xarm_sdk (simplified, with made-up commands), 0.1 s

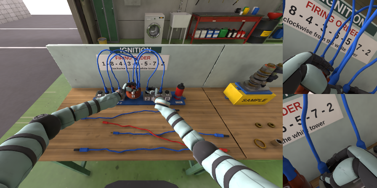R 696 -46 96, 59 74 -33, 79 -62 2, 11, tips 14 28 104, 18 51 106, 4 52 106. L 669 34 146, 28 -93 -24, -96 -28 -6, 35, tips 13 -15 105, 18 -63 105, 4 -63 106. Base. Head 0 38. Camera 136 0 609, 71 0 -70, 0 -100 0
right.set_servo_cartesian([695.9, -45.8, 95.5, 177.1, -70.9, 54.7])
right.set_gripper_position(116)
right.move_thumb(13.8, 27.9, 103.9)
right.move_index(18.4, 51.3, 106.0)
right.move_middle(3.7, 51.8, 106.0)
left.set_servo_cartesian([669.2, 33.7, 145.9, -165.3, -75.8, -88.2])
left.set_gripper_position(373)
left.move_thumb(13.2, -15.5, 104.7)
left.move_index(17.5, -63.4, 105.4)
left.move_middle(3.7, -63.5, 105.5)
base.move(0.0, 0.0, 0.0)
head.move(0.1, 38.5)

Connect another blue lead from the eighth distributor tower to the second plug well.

right.set_servo_cartesian([696.1, -45.2, 94.7, 177.9, -70.8, 54.0])
right.set_gripper_position(0)
right.move_thumb(16.6, 53.0, 92.9)
right.move_index(16.3, 33.4, 99.0)
right.move_middle(3.7, 40.8, 102.0)
left.set_servo_cartesian([668.9, 33.9, 145.8, -165.5, -75.9, -88.0])
left.set_gripper_position(375)
left.move_thumb(13.3, -15.6, 104.7)
left.move_index(17.6, -63.7, 105.6)
left.move_middle(3.6, -64.0, 105.4)
base.move(0.0, -0.1, 0.0)
